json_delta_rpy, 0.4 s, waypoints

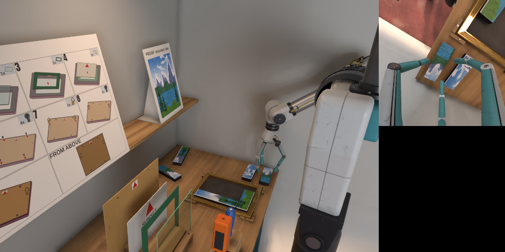R 305 -541 58, 0 0 -100, 98 18 0, 75, tips 0 -44 200, 38 22 199, -38 22 200. Base. Camera -25 639 775, 50 -77 -40, -83 -56 3

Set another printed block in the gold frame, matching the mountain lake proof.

{"arm": {"position": {"x": 1.7, "y": -2.4, "z": -38.2}, "rotation": {"roll": 0.1, "pitch": 0.0, "yaw": -0.5}, "thumb": {"thumb_x": 0.0, "thumb_y": 0.2, "thumb_z": 0.0}, "index": {"index_x": -0.3, "index_y": -0.1, "index_z": 0.0}, "middle": {"middle_x": -0.3, "middle_y": 0.2, "middle_z": 0.1}}}
